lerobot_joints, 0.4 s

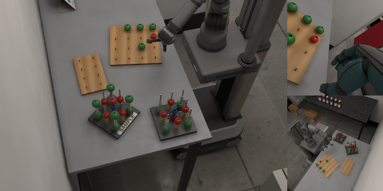R joints -60 3 -39 130 -23 78 147, 300 10 136, -1 1 -100, -44 -90 0, 41, tips 13 12 104, 18 67 105, 4 66 105. Torso joints 574. Base. Camera 718 1083 1484, -15 -52 -84, -96 27 1
{"j1.pos": -59.9, "j2.pos": 2.5, "j3.pos": -39.0, "j4.pos": 129.6, "j5.pos": -22.6, "j6.pos": 78.1, "j7.pos": 147.3, "grip.pos": 51, "thumb_x.pos": 12.5, "thumb_y.pos": 12.3, "thumb_z.pos": 104.4, "index_x.pos": 17.9, "index_y.pos": 66.6, "index_z.pos": 104.8, "middle_x.pos": 3.8, "middle_y.pos": 66.1, "middle_z.pos": 105.1, "t1.pos": 574.4, "forward.pos": 0.0, "left.pos": 0.0, "turn_left.pos": 0.0}

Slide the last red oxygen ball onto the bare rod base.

{"j1.pos": -47.5, "j2.pos": 15.0, "j3.pos": -52.2, "j4.pos": 130.7, "j5.pos": -18.4, "j6.pos": 65.2, "j7.pos": 139.4, "grip.pos": 52, "thumb_x.pos": 12.6, "thumb_y.pos": 12.2, "thumb_z.pos": 104.4, "index_x.pos": 17.9, "index_y.pos": 66.7, "index_z.pos": 104.8, "middle_x.pos": 3.9, "middle_y.pos": 66.2, "middle_z.pos": 105.1, "t1.pos": 575.0, "forward.pos": 0.0, "left.pos": 0.2, "turn_left.pos": 0.0}
